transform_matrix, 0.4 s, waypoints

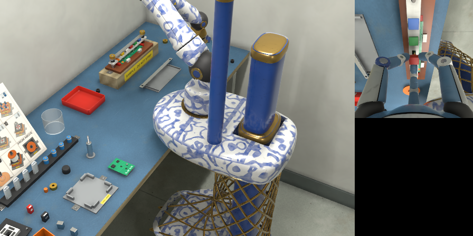R 228 -293 88, 0 -3 -100, -86 51 -1, 20, tips 0 -19 147, 18 10 146, -13 8 146. Base. Camera -530 1265 1275, 37 -67 -64, -87 -48 0
matrix: -0.512 -0.859 0.000 0.228 -0.858 0.512 -0.028 -0.293 0.024 -0.015 -1.000 0.088; gripper: 0.020; thumb: 0.000 -0.019 0.147; index: 0.018 0.010 0.146; middle: -0.013 0.008 0.146
base: 0.000 0.000 0.000

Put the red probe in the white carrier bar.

matrix: -0.512 -0.859 0.006 0.229 -0.858 0.512 -0.041 -0.292 0.032 -0.026 -0.999 0.073; gripper: 0.005; thumb: 0.000 -0.012 0.144; index: 0.010 0.003 0.142; middle: -0.008 0.004 0.144
